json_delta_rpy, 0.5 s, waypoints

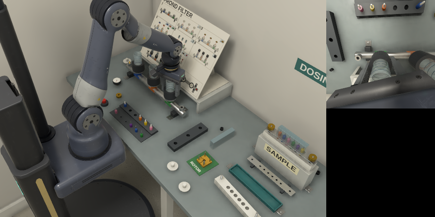R 462 13 901, 0 0 -100, -30 95 0, 58. Base. Camera -233 -850 1892, 43 57 -70, 79 -61 -1

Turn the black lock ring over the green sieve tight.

{"arm": {"position": {"x": -0.6, "y": 0.4, "z": 0.4}, "rotation": {"roll": 0.0, "pitch": 0.1, "yaw": 34.0}, "grip": 0.66}, "base": {"forward": -0.2, "left": 0.0, "turn_left": 0.0}}
